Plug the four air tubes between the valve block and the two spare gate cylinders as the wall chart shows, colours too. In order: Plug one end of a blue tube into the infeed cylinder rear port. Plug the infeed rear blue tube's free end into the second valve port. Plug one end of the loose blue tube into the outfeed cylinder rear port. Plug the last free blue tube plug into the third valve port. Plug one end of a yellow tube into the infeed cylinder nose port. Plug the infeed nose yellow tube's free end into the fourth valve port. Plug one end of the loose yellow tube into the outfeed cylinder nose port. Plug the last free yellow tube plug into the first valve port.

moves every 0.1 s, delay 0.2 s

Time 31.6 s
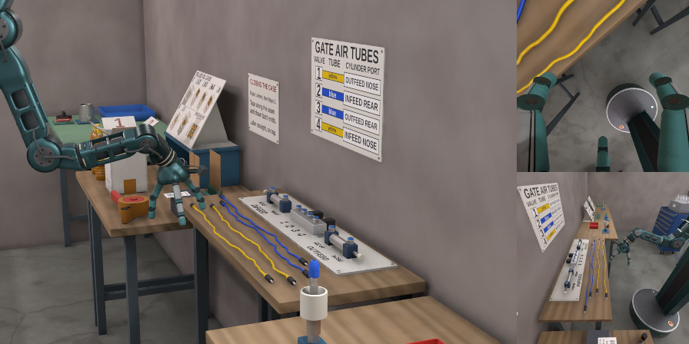C513 R442658783512599499427509433148t500416653i573542653m427542653e357609761

hold
B500500494
B500500479
B500500460
R500500498 B500500445
B500500441
B500500446
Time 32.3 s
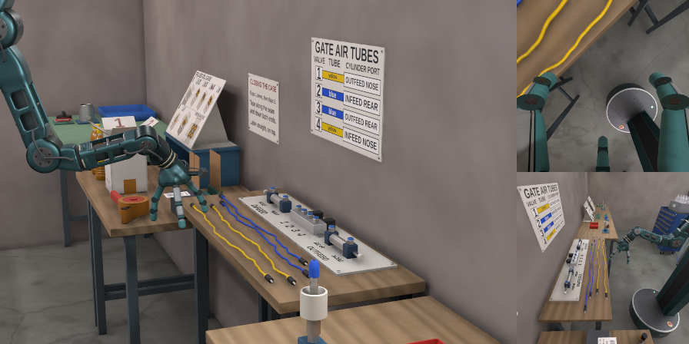C513 R444658774512599498422508438148t500416653i573542653m427542653e358609759

B500500461
R500500501 B500500480
R500500502 B505500494
B515500497
B528500493
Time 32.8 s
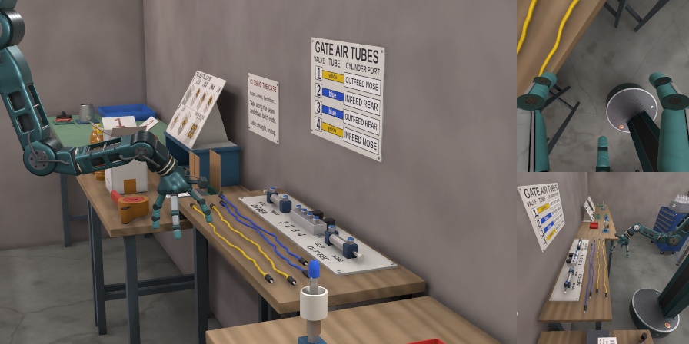C513 R446658755512599497414509450148t500416653i573542653m427542653e359609752

R504502501 B540500487
B550499483
B558499480
B564499479
R500500499 B568499478
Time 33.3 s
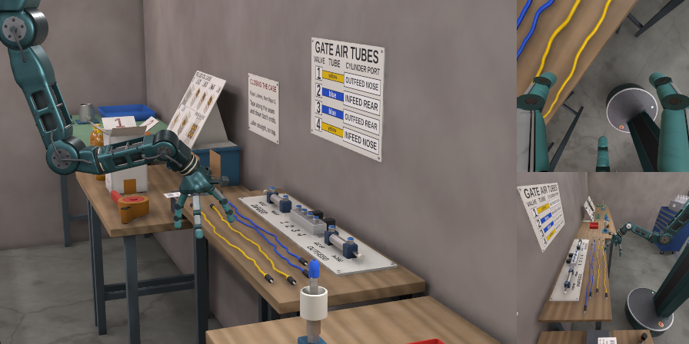C513 R464658754512599496412509453148t500416653i573542653m427542653e374609754

B569498476
B569498477
B566499479
B561499481
B553499482
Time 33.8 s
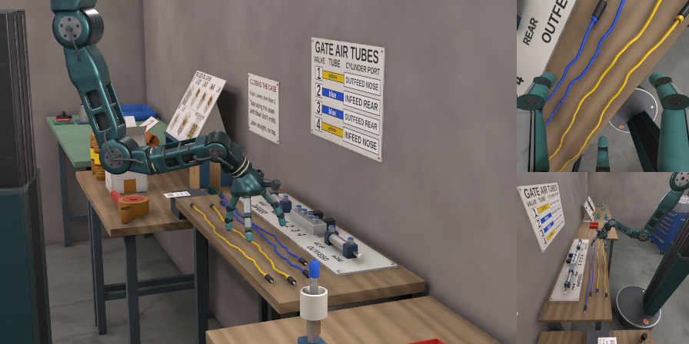C513 R498658747511599495409509460148t500416653i573542653m427542653e408609754

R497498501 B544499485
B533499490
B521500494
hold
hold
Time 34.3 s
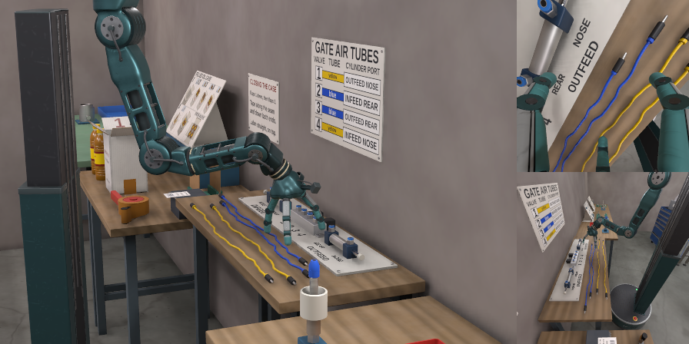C513 R521658741511599495407508465148t500416653i573542653m427542653e433609753

hold
hold
hold
hold
R497498511500498500500t500503500i498499500m502499500
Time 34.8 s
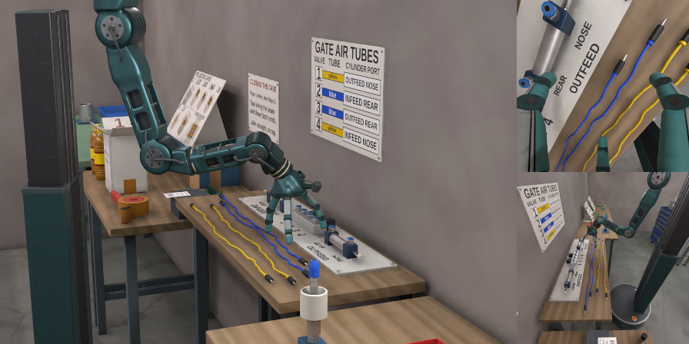C513 R521657741511599495407509465148t500416653i573542653m427542653e435609753

R490494523499495499500t500508500i493496500m507496500
R484492533498493498500t500512500i490494500m510494500
R482490539498491498500t500511500i490494500m510494500
R481489545499490498500t500508500i491495500m509495500
R481489547499490498500t500505500i491495500m509495500
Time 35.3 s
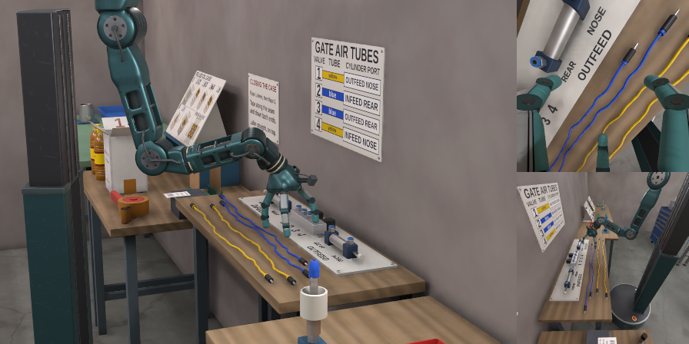C513 R518655751513599494410509458132t500426653i564537653m436537653e431611756

R480490548499490498500t500504500i491495500m509495500
R479489548500489497500t500505500i491495500m509495500
R479488548500489497500t500507500i491495500m509495500
R479488548500490497500t500508500i490494500m510494500
R480488548500490498500t500508500i490494500m510494500
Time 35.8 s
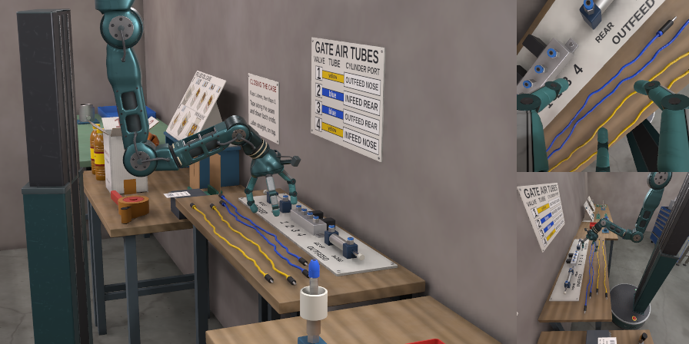C513 R508649775519598495419512442106t500435653i552530653m448530653e420612759

R479489548500489498500t500508500i490494500m510494500
R480488549501489497500t500508500i490494500m510494500
R480489548501489497500t500508500i489494500m511494500
R480489548501490497500t500509500i489494500m511494500
R479488548501490497500t500512500i489494500m511494500
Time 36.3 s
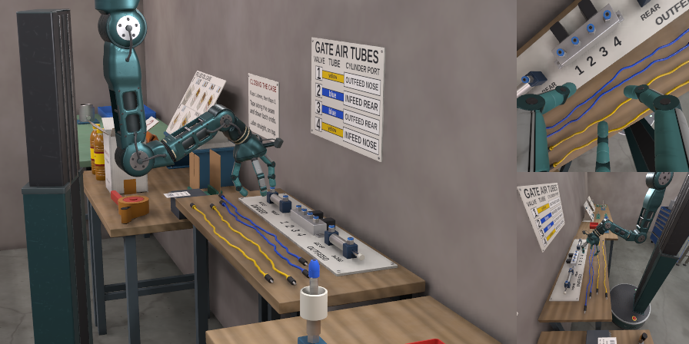C513 R498643800525597498432516428076t500447653i537522653m463522653e416613760

R480488548502490497500t500512500i489494500m511494500
R480488547502489498500t500513500i490494500m510494500
R480489547502489498500t500513499i495497499m505497499
R479488548502489497500t500513499i496498499m504498499
R479489548502490497500t500505498i493496497m507496497
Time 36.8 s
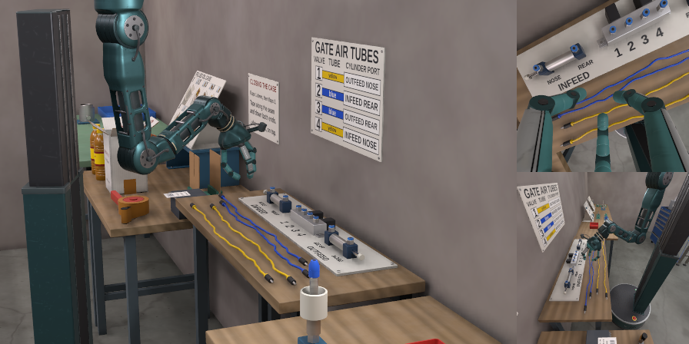C513 R488637825530595505448520417041t500464653i522513653m478513653e418612764

R480488548502490498500t500517493i476486487m524486487
R480488548502489498500t500503501i500500501m500500501
R480488548503489498500t500500502
R480488548503489498500t500496503i510506505m490506505
R480488547504489498500t500500501i506503502m494503502
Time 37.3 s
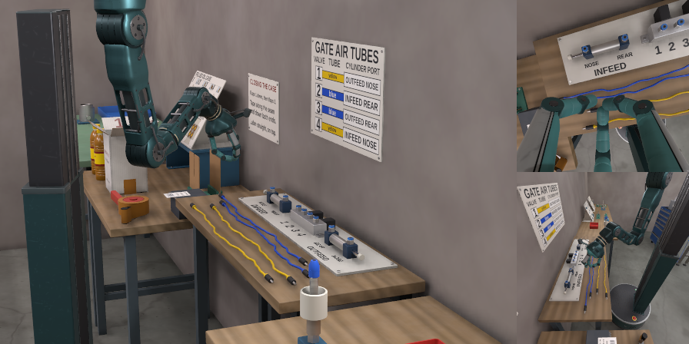C513 R477631850533594513465525410012t500480650i510506648m490506648e422611774

R480488547504489498500
R480489546504490498500
R482490543503491498500
R484493538503491499500
R488499528502493500500
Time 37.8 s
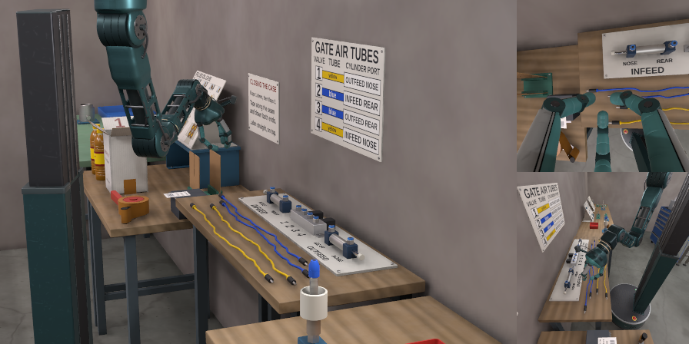C513 R467625875533591524483531406027t500478652i519511652m481511652e424607787

R492505518502496500500
R496505508
R499502502501499500500
hold
hold
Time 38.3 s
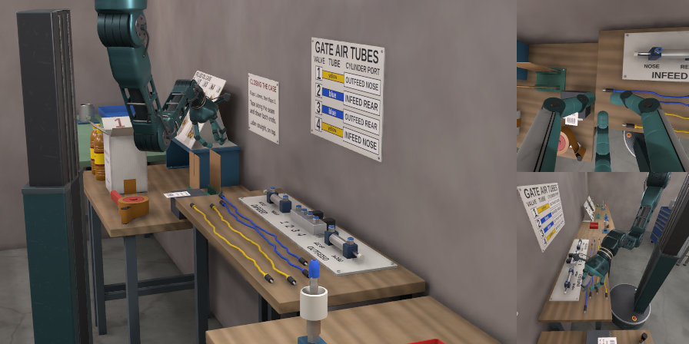C513 R463626886532590529491534406027t500478652i519511652m481511652e424604794

R500500500
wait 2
R500503500e500504500
R500509500e500510500
R500517500e500517500
R500523500e500521499
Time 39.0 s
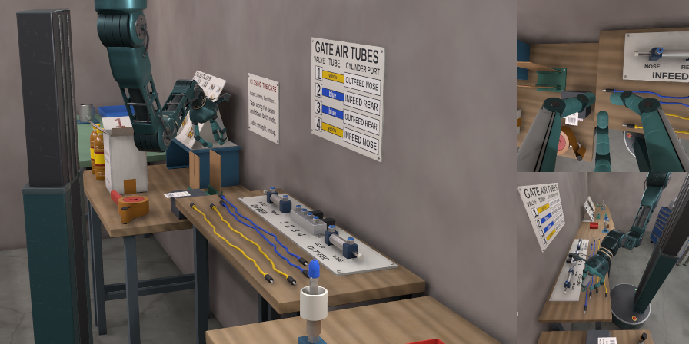C513 R463626886532590530491534406027t500478652i519511652m481511652e424604794

R500528500e499523498
R500526500e499523498
R500523499e500522499
R500521499e500522500
R500522500e500522500
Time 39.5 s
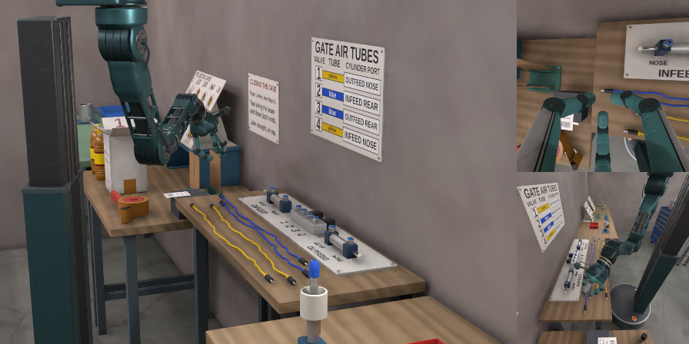C513 R463638886532590530491534406027t500478652i519511652m481511652e424615794

R500522500e500522500
R500521500e500522500
R500521500e500522500
R500521500e500522500
R500522500e500522500
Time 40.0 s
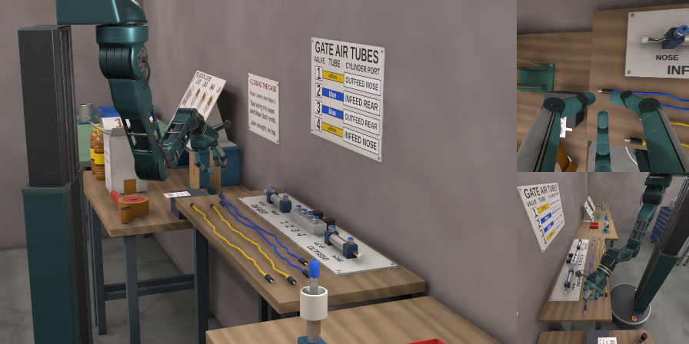C513 R463649886532590530491534406027t500478652i519511652m481511652e424626794

R500521500e500522500
R500517500e500521501
R500510500e501516502
hold
hold
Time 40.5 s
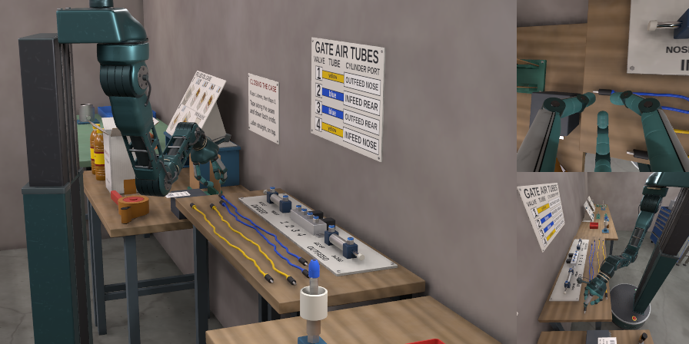C513 R463660886532590530491534406027t500478652i519511652m481511652e424637794

hold
hold
hold
R504504502496500504500
R507506504492501509500
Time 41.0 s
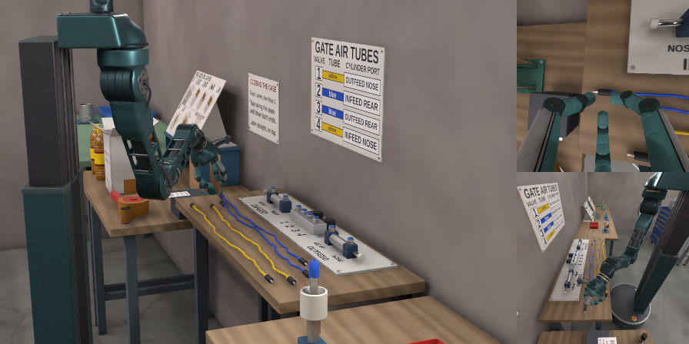C513 R463660886532590530491534406027t500478652i519511652m481511652e424639794

R510507506489501512500
R510509506488501514500
R510509506487501514500
R509510506488501513500
R506513504490501511500
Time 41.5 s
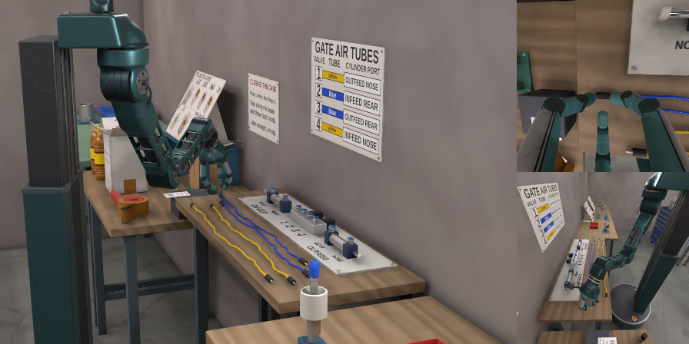C513 R466664888515598514486517402027t500478652i519511652m481511652e430633803

R504517502492501508500
R501516501496500504500
R501513501499500501500
R500508499
R500503499500500500500
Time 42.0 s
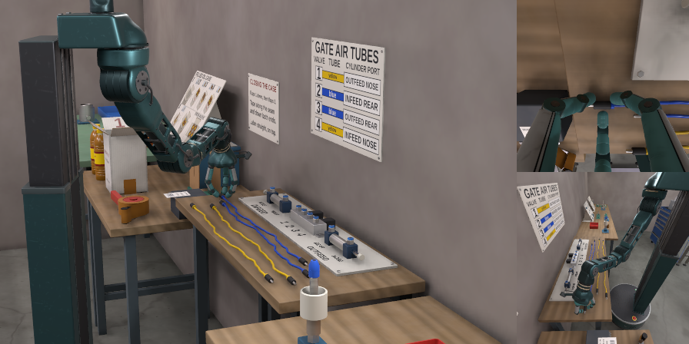C513 R468672889500600500483500401027t500478652i519511652m481511652e437624812

Rt500499500
hold
Rt500502500i498499500m501499500
Rt500504500i497498500m503498500
R500504500
Rt500504500i496498500m504498500
Rt500504500i497498500m503498500
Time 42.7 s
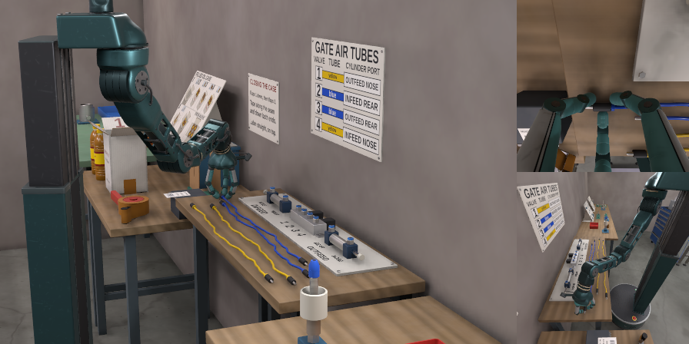C513 R468672889500600500483500401025t500480652i518510652m482510652e437624812

Rt500502500i497498500m499500500
R500504499t500499500i496498500
Rt500506497i493496496m508495496
Rt500520489i477487484m526485484
Rt500531480i465480468m538478469
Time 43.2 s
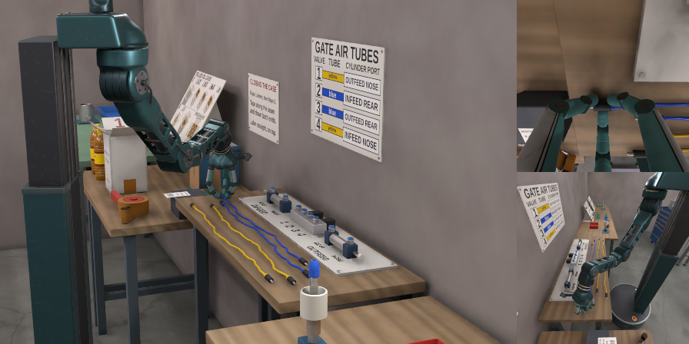C513 R468672889500600501483501401019t500483652i514508652m483510652e437624813

Rt500530478i463479464m541476463
Rt500524482i468482468
Rt500522483i469482469
hold
hold
